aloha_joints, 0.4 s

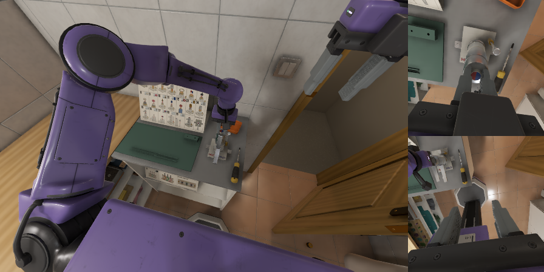R joints 151 37 70 91 85 139 2, 396 -158 502, 0 1 -100, -1 -100 -1, 55. L joints 131 4 41 89 -20 -68 68, 508 33 174, 0 0 -100, -1 -100 0, 18. Torso joints 805. Base. Head 14 54. Camera 120 18 660, 56 14 -81, 25 -97 0
[2.280, 0.068, 0.708, 1.551, -0.349, -1.184, 1.190, 0.19, 2.638, 0.646, 1.227, 1.592, 1.491, 2.425, 0.028, 0.58, 0.805, 0.000, 0.000, 0.000, 0.248, 0.951]

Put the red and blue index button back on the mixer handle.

[2.265, 0.060, 0.701, 1.542, -0.354, -1.173, 1.184, 0.11, 2.634, 0.641, 1.224, 1.584, 1.490, 2.424, 0.022, 0.58, 0.804, 0.000, 0.000, 0.000, 0.246, 0.950]
